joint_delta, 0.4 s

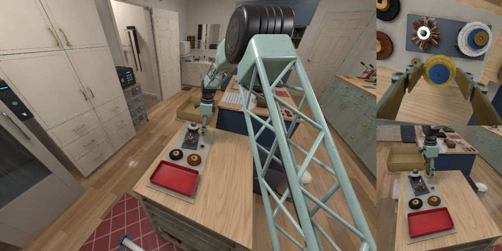R joints -27 47 82 1 52 -74, 824 416 115, -2 1 -100, 98 18 -2, 87. Torso joints 154. Camera 61 242 719, 75 30 -59, 37 -93 0

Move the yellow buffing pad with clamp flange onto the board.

R512540514490439494494
